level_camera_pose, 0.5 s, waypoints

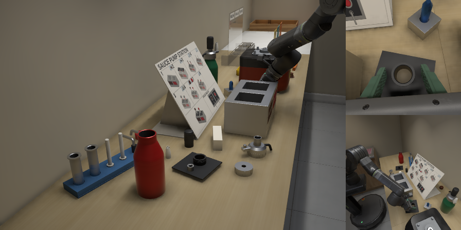R 341 506 1369, -57 79 23, 38 0 93, 60. Base. Camera 540, -2 40 92, 100 4 0
R585626592443579523538500593060 B500500500

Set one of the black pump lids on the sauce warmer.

R585627592443579523538500593020
